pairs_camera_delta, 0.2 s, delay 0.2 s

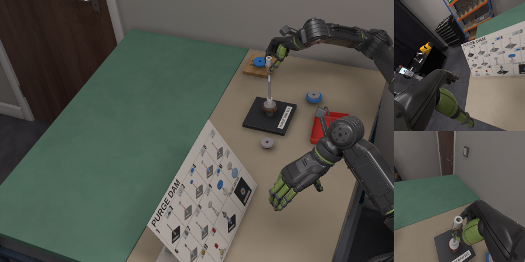R 250 -227 1913, -37 78 51, -37 -62 69, 11, tips 15 29 124, 15 66 125, 7 45 63, -10 42 57, -22 42 51. L 244 153 1368, 11 70 70, 97 -23 8, 96, tips 15 12 123, 21 -106 124, 4 -106 125, -13 -107 122, -28 -104 102. Base. Camera 1459, -10 -70 -70

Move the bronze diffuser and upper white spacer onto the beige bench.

R: position x=+15 y=-33 z=+36 rotation rx=+0.0 ry=+0.0 rz=+0.0 grip=-11 thumb thumb_x=+2 thumb_y=+20 thumb_z=-6 index index_x=+4 index_y=-18 index_z=-6 middle middle_x=+0 middle_y=+0 middle_z=+0 ring ring_x=+0 ring_y=+0 ring_z=+0 little little_x=+0 little_y=+0 little_z=+0 | L: position x=+0 y=+0 z=+0 rotation rx=+0.0 ry=+0.0 rz=+0.1 | base forward=+0 left=+0 turn_left=+0.0
